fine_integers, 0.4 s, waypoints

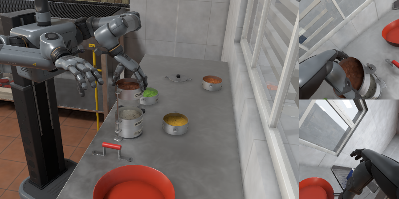R 648 -346 358, 58 -12 -80, 74 -33 59, 96, tips 17 -27 115, 31 120 115, 6 121 116, -19 121 112. L 575 -46 235, -1 -4 -100, -95 -32 2, 96, tips 17 15 120, 30 -112 120, 6 -114 122, -18 -108 121. Base. Camera 1217 -935 764, -45 75 -47, 85 53 3
64847,-34649,35766,21645,14718,6010,9600,1675,-2735,11505,3065,12015,11484,560,12123,11552,-1949,12144,11197,57528,-4569,23528,25211,-18119,187,9600,1659,1525,12049,2971,-11175,11997,560,-11429,12151,-1811,-10837,12114,0,0,0

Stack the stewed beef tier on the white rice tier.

64832,-34612,35756,21609,14798,6016,9600,1633,-2725,11494,3101,12046,11416,560,12139,11573,-1975,12142,11195,57555,-4546,17602,25133,-18194,103,9600,1360,-1281,12351,2971,-8874,12596,560,-9654,12427,-1711,-9232,12488,2,1,-2
